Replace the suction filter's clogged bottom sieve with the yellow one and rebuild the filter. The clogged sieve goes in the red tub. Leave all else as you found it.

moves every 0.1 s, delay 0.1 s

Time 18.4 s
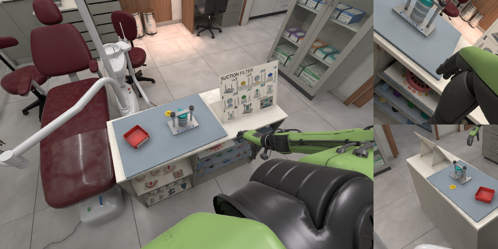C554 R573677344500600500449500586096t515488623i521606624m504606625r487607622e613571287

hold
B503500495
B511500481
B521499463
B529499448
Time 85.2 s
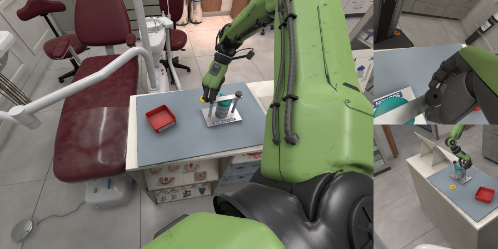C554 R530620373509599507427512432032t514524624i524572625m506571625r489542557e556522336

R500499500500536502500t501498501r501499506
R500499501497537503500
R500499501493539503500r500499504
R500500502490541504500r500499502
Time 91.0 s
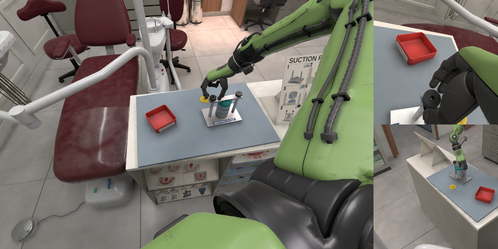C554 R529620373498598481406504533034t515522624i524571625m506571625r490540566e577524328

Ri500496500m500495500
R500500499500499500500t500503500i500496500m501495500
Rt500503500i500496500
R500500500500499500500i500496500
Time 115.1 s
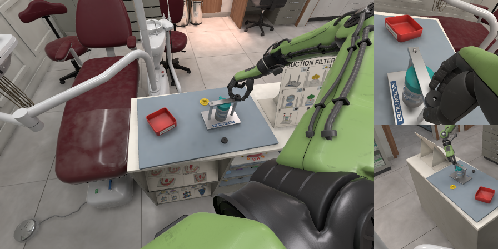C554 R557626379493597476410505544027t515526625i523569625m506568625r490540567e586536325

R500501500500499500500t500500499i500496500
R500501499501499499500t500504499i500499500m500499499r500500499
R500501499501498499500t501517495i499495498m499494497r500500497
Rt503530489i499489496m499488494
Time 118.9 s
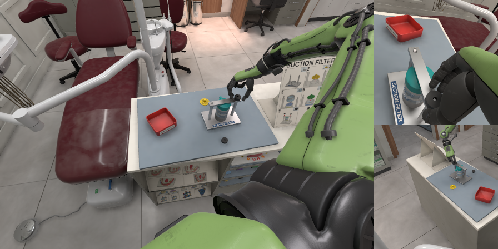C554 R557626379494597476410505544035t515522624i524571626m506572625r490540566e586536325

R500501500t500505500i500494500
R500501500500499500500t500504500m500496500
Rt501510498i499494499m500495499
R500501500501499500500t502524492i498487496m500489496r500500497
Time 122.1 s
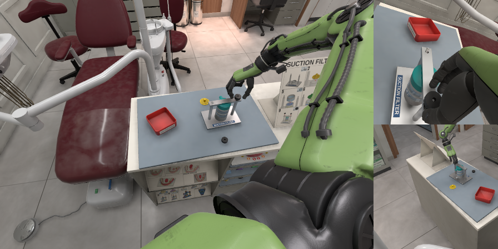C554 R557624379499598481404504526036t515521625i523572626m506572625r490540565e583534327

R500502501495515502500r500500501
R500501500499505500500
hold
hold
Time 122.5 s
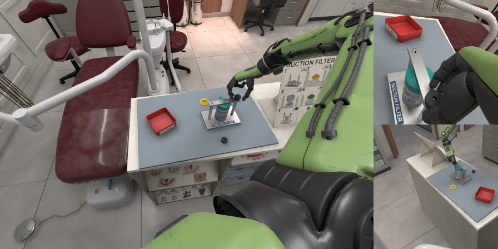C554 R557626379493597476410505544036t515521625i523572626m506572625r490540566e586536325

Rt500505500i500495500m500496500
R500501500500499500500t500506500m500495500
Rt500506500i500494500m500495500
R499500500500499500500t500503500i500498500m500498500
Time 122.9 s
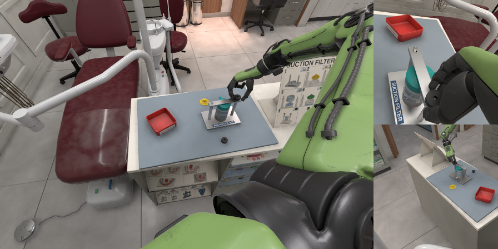C554 R557626379494597476410505544026t515526625i523567626m506567626r490540566e586536325

R500500500500499500500t501512497i500494499m500494498r500500499
R500500500500498500500t502524491i499489496m500489495r500500497
R500500500501498500500t501518494i499492497m500491496
R499500500501496499500m500490496r500500497
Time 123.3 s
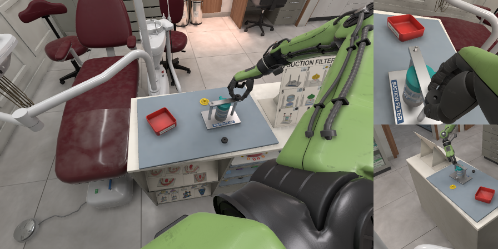C554 R558625379494597476409505542020t516530624i524564625m506566625r490540564e586536325

R498499499504489498500t501520494i498492498m500489496r500500497
R498499498507480497500t501524491i498489497m500487495
R498499497509471497500t501527489i498488496m500486494r500500497
R498499496509466497500t499528488i498486495m500485494r500500497
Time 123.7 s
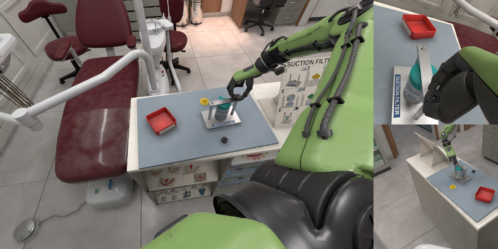C554 R558626379503599486401505515019t520530624i523564625m505565625r490540561e582534328

R498499495507465497500m501486494
R498499495505465497500t495525490i498487496m501488495r500501497
R499500495503465499500t492523491i498488497m502490495
R500500495503465501500t489521492i499490497m502494496
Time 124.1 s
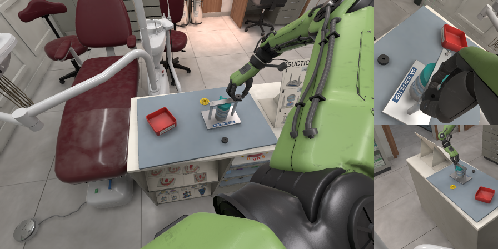C554 R558625379509600498405508471017t522531624i524564624m504561624r490541557e575534331

R500500497505469504500t493518494i499492498m501497499r500501499
R500500498505476506500t498515495i499494498r500502499
R500500499504486504500t500514496i499495499m501496499
Rt500513496i499496499
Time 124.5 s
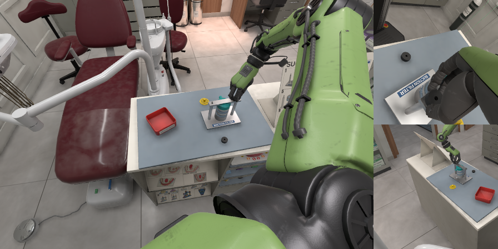C554 R558625378501600508423506436019t513530624i524563624m505564625r490543556e569535335

Rt501514496m501495498
Rt501515495i498495499
Rt501512497i499496499m500496499
Rt500504499i500499500m500499500
R499499500499502499500t500499500i500501500m500501500
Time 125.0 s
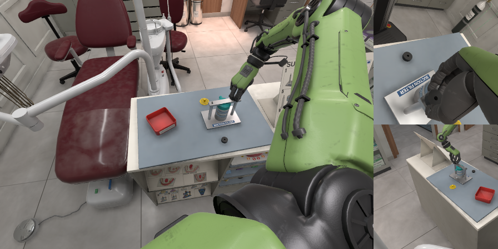C554 R558625379501600509424506435020t514529624i524563625m506564625r490543555e569535335

R498497500496512496500t499498500i500502500m500502500
R498496501494522494500t500497500i500504500m500504500
R499496501495529495500t500497500i500504500m500505500
R500498500496532498500t501495500i500505500m500505500r500498504
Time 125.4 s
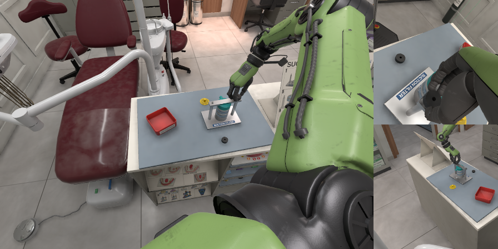C554 R558624379508600501412508453026t513526624i525566625m506567625r490543555e570535334

R500500500496532500500i499504500r500497506
R500500501495533501500t501498500r500498507
R501500502493534502500r500499506
R501500501491534503500t501500500i500501500r500500504
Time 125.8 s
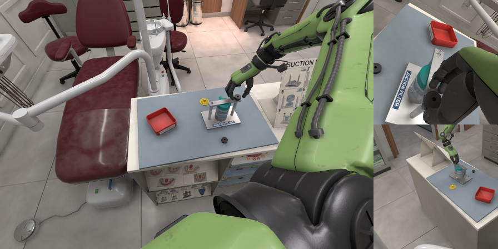C554 R558625379505599488400506507034t514522624i524571625m506571625r490541563e581534328

R501502501490531504500r500500503
R501503502491527503500
R500503502494516502500
hold
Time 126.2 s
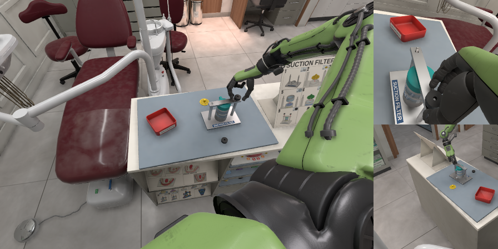C554 R557625379493597475410505544035t515522624i524571625m506571625r490541566e586536325

hold
hold
Rt500504500i500498500m500497500
R500501499i500497500m500496500
R500501500501499499500t500504500
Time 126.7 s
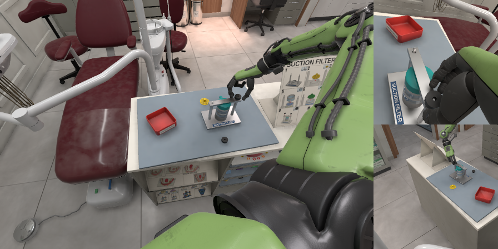C554 R557625379493597475410505544032t515523624i524571625m506570625r490541566e586536325

R500501500t500504500i500497500m500496500
Rm500496500
R500500499501499500500t500499500i500497500
R500499499501498500500i500497501
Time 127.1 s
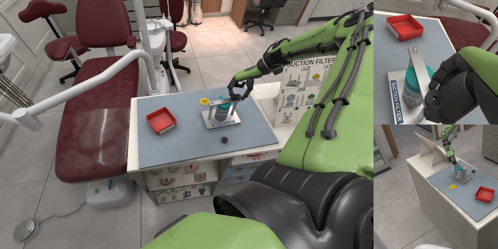C554 R558625379494597476410505543025t515527624i524567625m506565625r490541566e586536325

R499499499501496499500m500501500
R499500498504489498500t501509499i499499500m500496499
R498500498507480497500t502526491i498491496m500488495r500500498
R498499497509472496500t505540482i498483493m500481491r500500497
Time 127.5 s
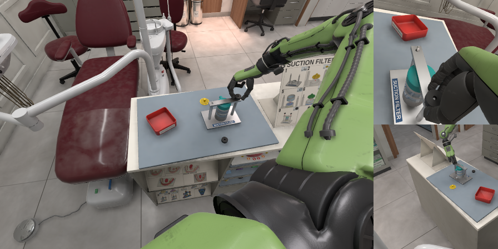C554 R558625379497598479406505535024t515526624i524565626m506566625r490541566e585535326

R498499496509466497500t504539481m500480490
R498499495507465497500t503539481i498482493m500479490r500500497
R498499495505465498500t502535484i497483494m500484493r500500497
R499499496504465499500t502530488i497487496m499488496
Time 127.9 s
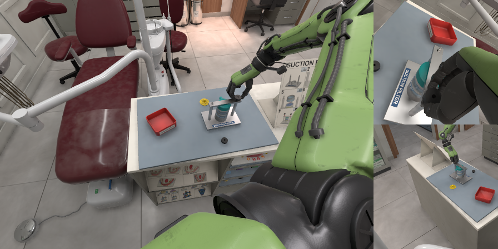C554 R558626379509599495402508484018t516530624i525564624m507562624r490541562e575534331

R499500497503466501500t502524491i497491497m499491497r500500497
R500500498504470504500t502518495i498494499m499494498
R501500498505475506500t501513497i499497500m500497499r500501497
R501500498504486505500t500509498i499498500m500498500
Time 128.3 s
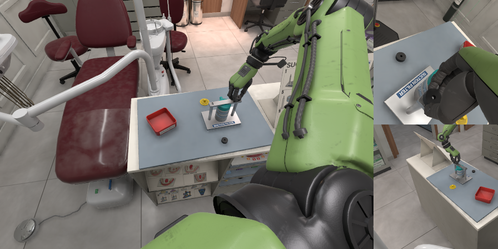C554 R558626378506600505417508445019t516529624i524564624m506562625r490541559e569535335

Rt500507498i499499500m500499500r500501498
Rt500505499i499500500m500500499r500501499
R500501500t500504499m500500499r500501501
Rt500504499r500500501
Rt500502499m500499500
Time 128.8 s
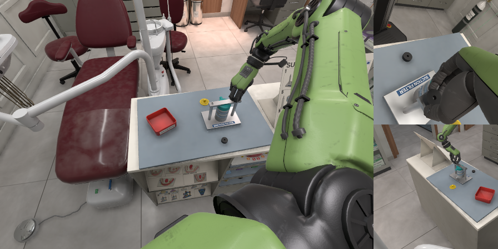C554 R558626378501600509424507435021t515528624i523565625m506564625r490542557e569536335

R500500500499502499500t500499500i500501500m500500501r500499499
R499498501496511497500t500498500i500502500m500502501
R498496502494522494500t501497500i500504500m500503500
R499496501494529495500t501496500i500505500m500504500
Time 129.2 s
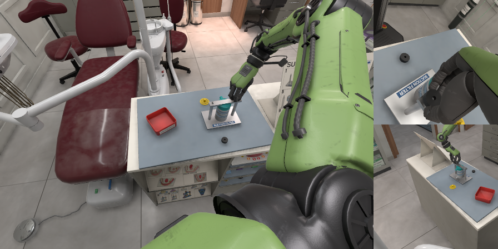C554 R558625378505600504418507444025t515526624i523566625m506565626r490542557e569535335

R500497500496532498500t500496500i501504500m500507500r500499504
R500499500496533500500i501503500r500499505
R500500501495533501500r500499506
R500501502493533502500r500500506
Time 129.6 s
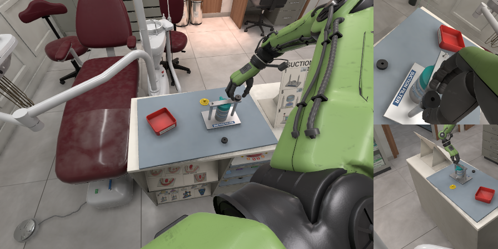C554 R557625379507599491400506495035t515522624i524571625m506572626r490540561e578534330

R501501502491534503500
R501502501490532504500
R501503501491527503500
R500502501495516502500
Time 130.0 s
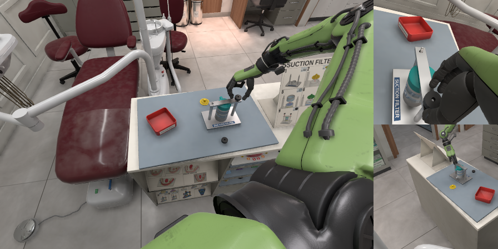C554 R557625379495597477408505540035t515522624i524572625m506572626r490540566e585536326

R500501501
hold
R500500500
Rt500505500i500497501m500495500
Ri500496501m500494500
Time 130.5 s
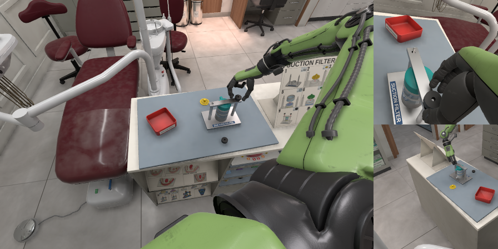C554 R558626379493597476410504544035t515522624i524572625m506572626r490541566e586536325

Rt500505500i500495500m500494500
R499501500500499499500t500505500i500494500m500495500
Rt501511497i499494498m500495498r500500499
R500500500500499500500t502526491i498487496m500489495r500500497
